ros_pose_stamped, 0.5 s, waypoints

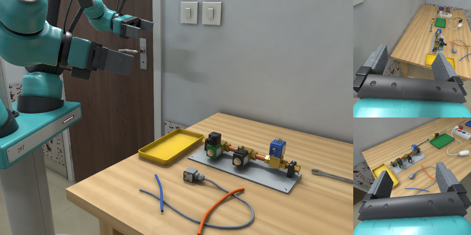R 591 -342 316, 83 47 -29, 52 -84 14, 91. L 465 190 345, 97 -14 -20, -17 -97 -14, 94. Camera 840 -945 431, -20 92 -34, 98 22 1
right_pose: {position: {x: 0.5905, y: -0.3422, z: 0.3160}, orientation: {x: -0.759, y: -0.260, z: -0.586, w: 0.111}}
right_gripper: {position: 0.0909}
left_pose: {position: {x: 0.4645, y: 0.1903, z: 0.3450}, orientation: {x: 0.766, y: -0.113, z: 0.633, w: 0.001}}
left_gripper: {position: 0.0940}

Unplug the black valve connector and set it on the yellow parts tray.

right_pose: {position: {x: 0.6548, y: -0.2758, z: 0.2695}, orientation: {x: -0.764, y: -0.380, z: -0.484, w: 0.193}}
right_gripper: {position: 0.0799}
left_pose: {position: {x: 0.4646, y: 0.1904, z: 0.3450}, orientation: {x: 0.766, y: -0.113, z: 0.633, w: 0.001}}
